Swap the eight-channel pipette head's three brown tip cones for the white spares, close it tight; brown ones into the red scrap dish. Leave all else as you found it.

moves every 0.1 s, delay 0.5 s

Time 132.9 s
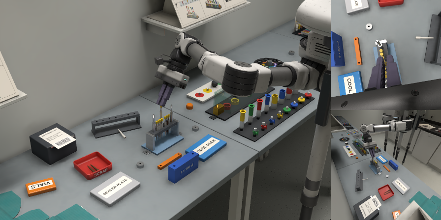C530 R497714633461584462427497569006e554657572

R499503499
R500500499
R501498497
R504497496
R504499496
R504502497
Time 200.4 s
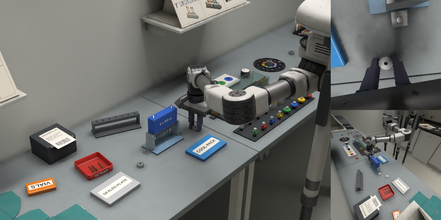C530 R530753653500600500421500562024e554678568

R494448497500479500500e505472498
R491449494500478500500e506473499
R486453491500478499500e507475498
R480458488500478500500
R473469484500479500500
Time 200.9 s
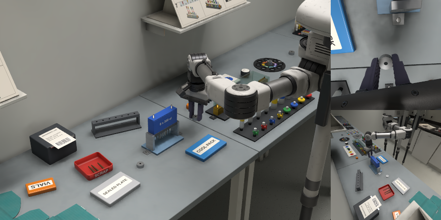C530 R530738653500600500415500553024e555671567

R467480480500481500500
R466492479500485500500
R468500481500489500500e500499500
R477505486
R486505491
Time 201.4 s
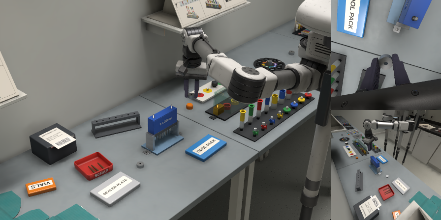C530 R524713650500600500401500517024e558658566

R494503496500500501500
hold
hold
hold
R500505500500497500500
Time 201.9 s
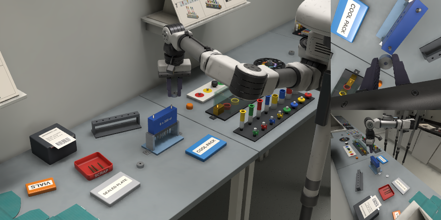C530 R508709640501600500400501493024e559656566

R500510500500493500500
R500516500500490500500
R499518500500489500500
R500517500500492500500
R500512500500496500500
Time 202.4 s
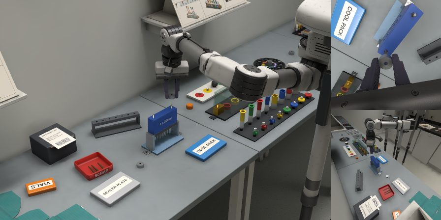C530 R507710639500600500400500493024e559657566

R500508500
R500506500
hold
hold
R500501500500524500504e500501500
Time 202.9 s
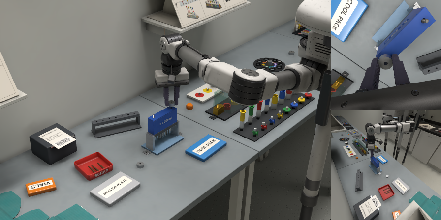C530 R507718639500600500402500478024e559660565

R500501500500548500500
R500501500500562500500e499508499
R500501500500563500500
R500501500500563500500e499509499
R500501500500563500500
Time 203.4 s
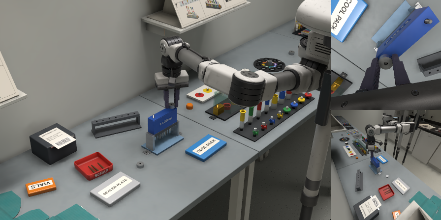C530 R507719639500600500402500479024e558661565

R500501500500563500500e498508501
R500501500500563500500
R500501500500562500500e499507500
R500501500500562500500
R500501500500563500500e500506499
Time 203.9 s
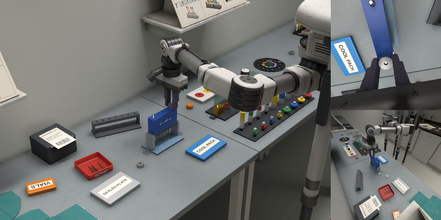C530 R507719639500600500434500575024e558665565

R500501500500563500500
R500501500500563501500e499504501
R500501500500562500500
R500501499500562500500e499504501
R500501499500562500500
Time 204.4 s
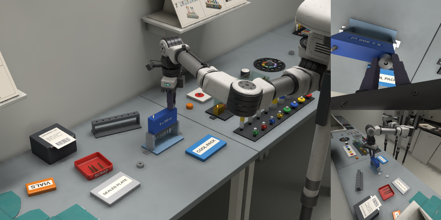C530 R507719640500600500537500593024e557669565

R500501499500563500500e499504501
R500501499499563500500
R500501500499563501500e499503501
R500501500500562500500
R500501500500562500500e500503500
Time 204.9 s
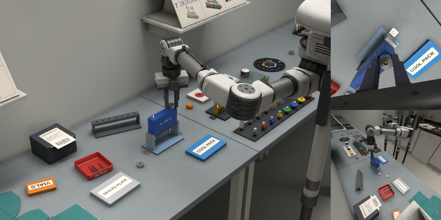C530 R507719640500600500600500509024e557672565

R500501499500562500500
R500501499500563500500e500502500
R500501499500563500500
R500501500500562500500e500501500
R500501500500558500510
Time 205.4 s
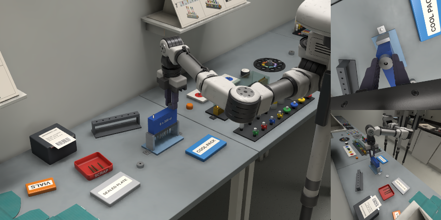C530 R507719640500600500554500416024e556674565

R500501500500538500508
R500501499500516500500
hold
R500500500
hold
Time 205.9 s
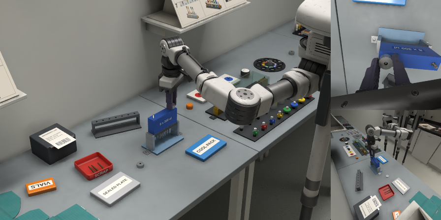C530 R507720639500600500450500414024e556676565

hold
hold
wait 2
R500500500500476500500e500498500
R500500500500452500500
R500500500500439500500e501496499
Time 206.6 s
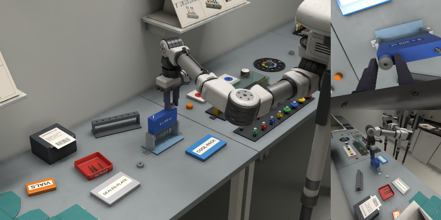C530 R507720639500600500431500428032e556677565

R500500500500438500500
R500499500500438500500e501494499
R500499500500438500500
R500500500500438500500e501494499
R500500500500438500500
R500500500500438500500e501496499
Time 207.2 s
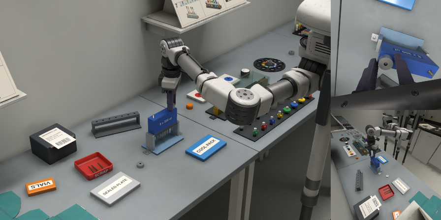C530 R507720639500600500488500401032e556676565

R500500500500438500500
R500500500500438500500e501495499
R500500500500438500500
R500500500500438500500e502493498
R500500500500438500500
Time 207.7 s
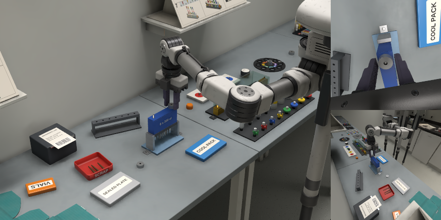C530 R507720639500600500583500443032e557674565

R500500500500438500500e501492500
R500500500500438500500
R500500500500438500500e501492500
R500499500501438500500
R500500500500438500500e501493500
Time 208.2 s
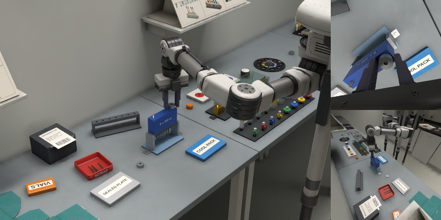C530 R507720639500600500588500547032e557672565

R500500500500438500500
R500500500500438500500e501490501
R500500500500438501500
R500500500500438500500
R500500500501438500487e501491501
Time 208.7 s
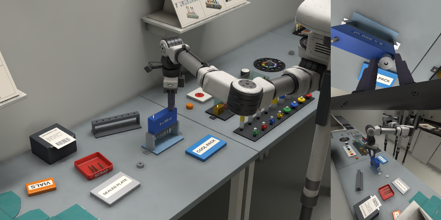C530 R507719639500600500499500600032e557668565

R500500500501438500500
R500499500500445500500
R500500500500486500500e500497501
R500500500500531500500
R500500500500557500500
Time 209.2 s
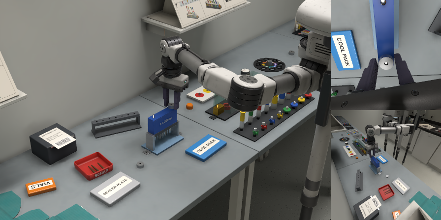C530 R507720639500600500411500545032e558665565

R500500500500562500493e499509499
R500500500500563500504
R500500500500562500500e498507501
R500500500500562500500
R500500500500562500500e499506500
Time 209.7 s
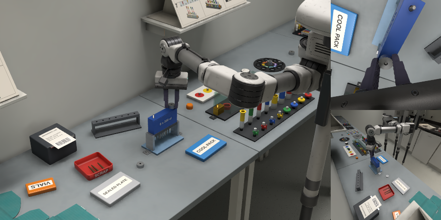C530 R507720639500600500403500522024e558662565

R500500500500563500500
R500500500500563500500e500505499
R500500500500562500500
R500500499500562500500e500506499
R500500499500562500500
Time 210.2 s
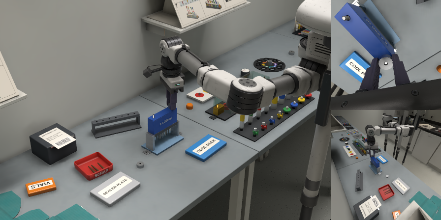C530 R507720639500600500475500597024e557667565

R500500499500563500500e499504501
R500500499500563500500
R500500499500562500500e500503500
R500500499500562500500
R500500499500562500500e500502500
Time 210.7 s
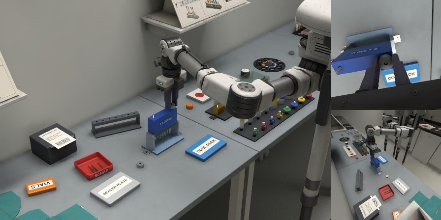C530 R507720640500600500575500566024e557671565

R500500499500562500500
R500500499500562501500e500502500
R500500499500563500500
R500500499500563500500e500502500
R499500499500562500500
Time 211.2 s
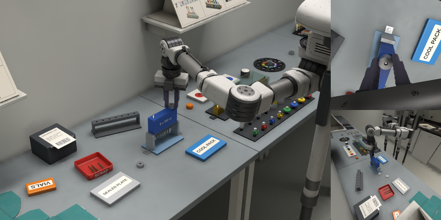C530 R507720640500600500593500463024e557673565

R499500499500562501500e500503500
R499500499500562501500
R500500500500558500510e500501500
R500500500500538500508
R500500500500516500500
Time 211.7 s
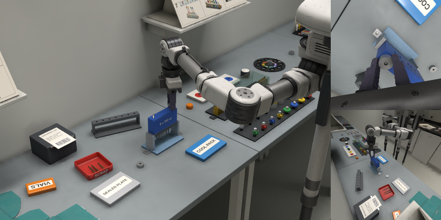C530 R507720640500600500510500400024e556675565

hold
hold
hold
hold
hold
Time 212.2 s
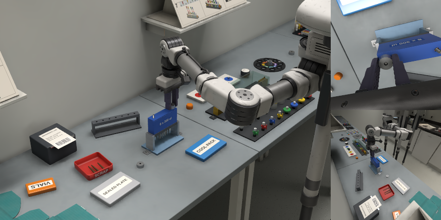C530 R507720639500600500430500429024e556676565

hold
hold
R500500500500476500500
R500500500500452500500e501497499
R500500500500439500500
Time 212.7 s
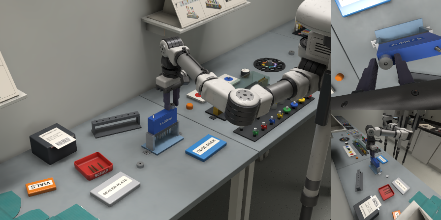C530 R507720639500600500429500429032e556677565

R500500500500438500500e501495499
R499499500500437500500
R500500500500437500500e500496500
R500500500500438500500
R500500500500438500500e501495499
R500500500500438500500
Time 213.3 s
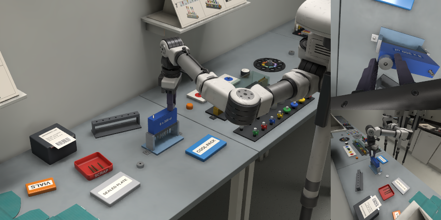C530 R507720639500600500486500401032e556676565

R500499500500438500500e501495499
R500500500500438500500
R500500500500437500500e500493501
R500501500500437500500
R500500500500438500500e502493498
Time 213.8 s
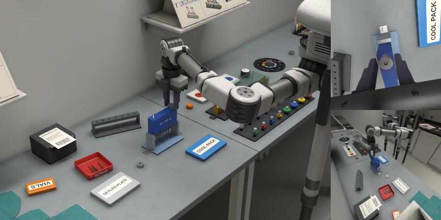C530 R507720639500600500582500442032e557674565

R500499500500438500500
R500499500500438500500e500493501
R500500500501438500500
R500500500501438500500e502492499
R500500500500438500500
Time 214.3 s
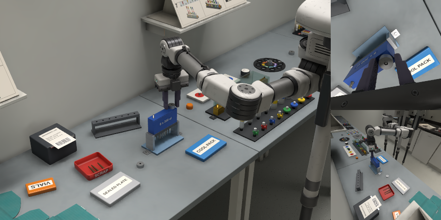C530 R507720639500600500589500546032e557672565

R500500500500437500500e501491500
R500500500500437500500
R500499500500438500500e502492499
R500500500500438500500
R500500500500438500487e502490500
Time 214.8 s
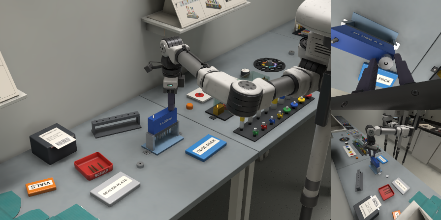C530 R507720639500600500500500600032e557669565

R500500500501438500500
R500500500501446500500e502491500
R500500500500486500500
R500500500500531500500
R500500500500556500500e499508499
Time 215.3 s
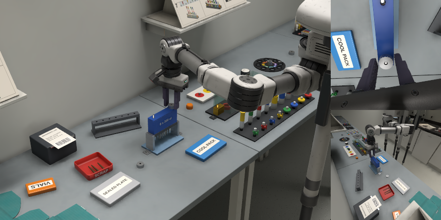C530 R507720639500600500411500545032e558665565

R500500500500562500500
R500500500500563501493e499507500
R500500500500563500504
R500500500500562500500e499506500
R500500500500562500500
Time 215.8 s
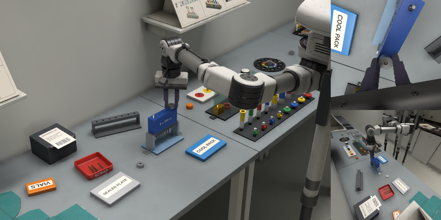C530 R507720639500600500403500523024e558663565

R500500500500562500500e499506500
R500500500500562500500
R500500500500562500500e500506499
R500500500500563500500
R500500500500563500500e499504501
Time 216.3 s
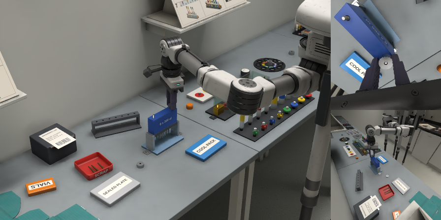C530 R507720639500600500476500597024e557668565

R500500499500562500500
R500500499500562500500e499503501
R500500499500562500500
R500500500500563501500e500502500
R500500500500563500500
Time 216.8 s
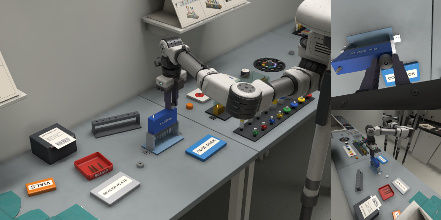C530 R507720640500600500575500566024e557671565

R500500499500562500500e500502500
R500500499500562500500
R500500499500562500500e499503501
R500500500500563500500
R500500500500563501500e500502500
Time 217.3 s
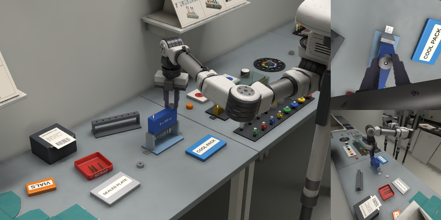C530 R507720640500600500593500463024e557673565

R500500500500562500500
R500500499500562500500e500503500
R500500499500558500510
R500500499500538500508
R500500500500516500500e501498499
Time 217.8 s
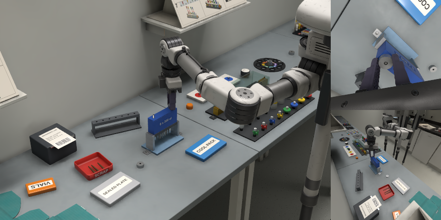C530 R507720640500600500510500400024e556675566

hold
R500500500
hold
hold
hold
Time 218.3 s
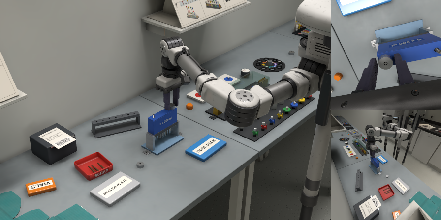C530 R507720639500600500430500429034e556677566

hold
R500500500500476500500
R500500500500451500500e500499500
R500500500500438500500
R500500500500438500500e501495499
R500500500500438500500
R500499500500438500500e501495499
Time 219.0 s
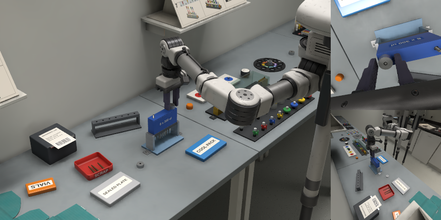C530 R507720639500600500430500428032e556676565

R500499500500438500500
R500500500500437500500e501494499
R500500500500437500500
R500500500500438500500e501495499
R500500500500438500500
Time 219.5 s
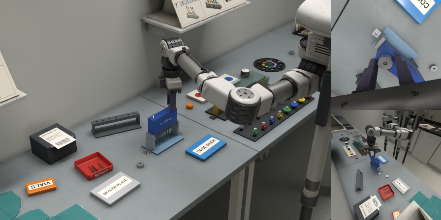C530 R507720639500600500529500404032e556675565

R500500500500438500500e501495499
R500500501500438500500
R500500500500437500500e500493501
R500500500500437500500
R500499500500438500500e501492500
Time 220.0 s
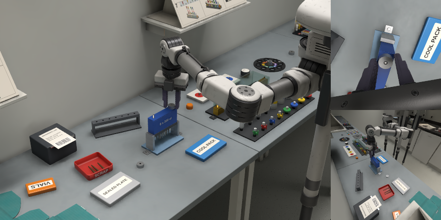C530 R507720639500600500598500482032e557673565

R500499500501438500500
R500500500500438500500e501492500
R500500500500438500500
R500500500500438500500e501492500
R500500500501437500500
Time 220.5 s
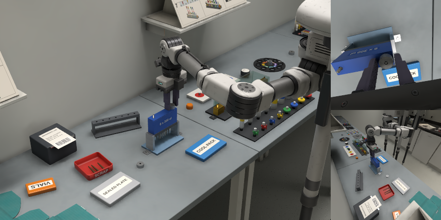C530 R507720639500600500560500580032e557671565

R500500500500437500500e501493500
R500500500500438500500e501490501
R500500500500438500487
R500500500500438500500e502490500
R500500500500445500500
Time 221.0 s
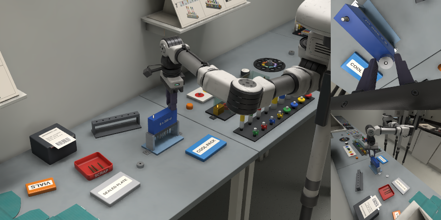C530 R507720639500600500457500590032e557668565

R500500500500486500500
R500500500500531500500e499505500
R500500500500557500500
R500500500500562500493e499509499
R500500500500562500504
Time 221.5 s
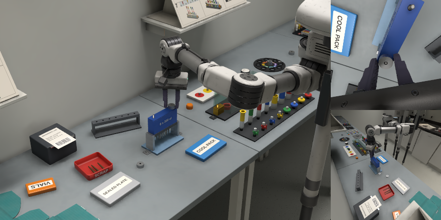C530 R507720639500600500400500504025e558663565

R500500500500562500500e499506500
R500500500500563500500
R500500500500563500500e500506499
R500500500500562500500
R500500500500562500500e500505499
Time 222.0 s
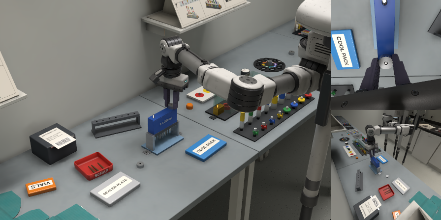C530 R507720639500600500421500562024e558665565

R500500500500562500500
R500500499500563500500e499504501
R500500499500563500500
R500500499499562500500e499504501
R500500499499562500500
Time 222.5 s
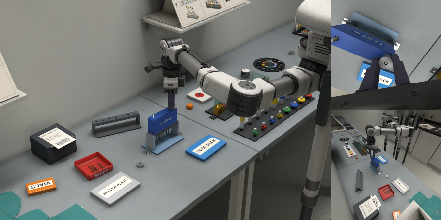C530 R507720640500600500519500598024e557669565

R500500499499562500500e499502501
R500500499500562500500
R500500499500562500500e499503501
R500500499500563500500
R500500499500563500500e500502500
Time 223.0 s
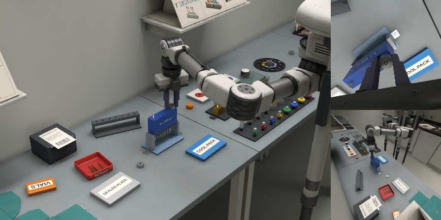C530 R507720640500600500596500528024e557672565

R500500499500562500500
R500500499500562500500e500502500
R499500499500562501500
R499500499500563501500e500502500
R499500500500563500500
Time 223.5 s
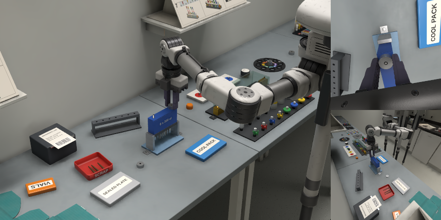C530 R507720640500600500569500427024e557675565

R500500500499558500510e499502501
R500500500500538500508
hold
R500500499500503500500
hold
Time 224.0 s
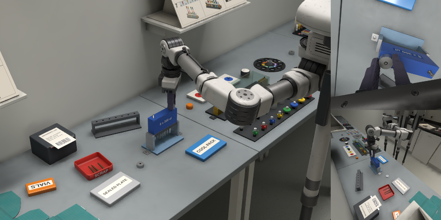C530 R507720639500600500467500406024e556676565

R500500500
hold
hold
hold
hold
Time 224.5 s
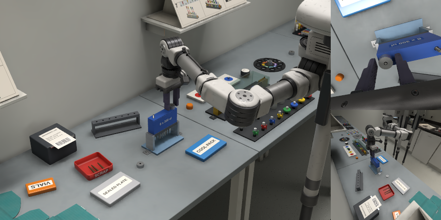C530 R507720639500600500429500430032e556677566

R500500500500475500500e501497499
R500500500500450500500
R500500500500438500500e501496499
R500500500500437500500
R500500500500437500500e501495499
R500500501500437500500
R500500500500436500500e501495499
R500499500500436500500
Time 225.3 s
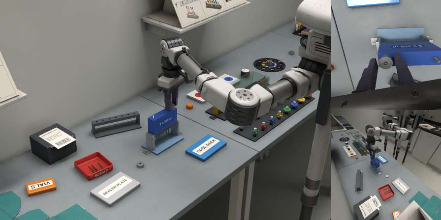C530 R507720639500600500456500410032e556677566

R500499500500437500500e501495499
R500500500500437500500
R500500500500437500500e501495499
R500500500500437500500
R500500500500437500500e500493501
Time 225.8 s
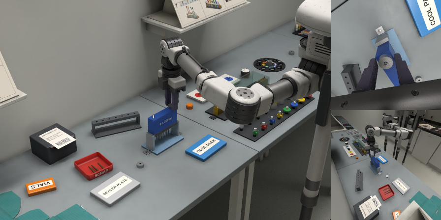C530 R507720639500600500561500421032e556675565

R500501500500436500500
R500500500500436500500e500493501
R500499500500437500500
R500500500500437500500e502493498
R500500500500437500500
